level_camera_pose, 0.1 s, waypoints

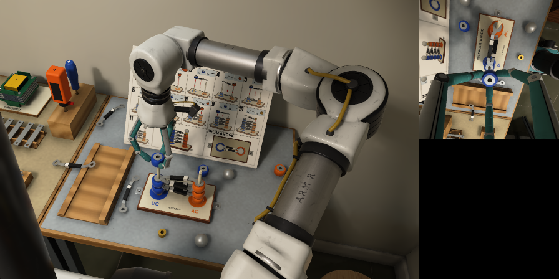R -67 707 572, 0 100 0, -49 0 -87, 28, tips 0 -19 199, 18 11 199, -18 11 199. Base. Camera 870, 6 74 67, 100 -9 0
R483677393500600500451500413028t500500500i500500500m500500500 B500500500

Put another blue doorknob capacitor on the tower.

R483686393500600500451499413014t500511497i488490495m512492495
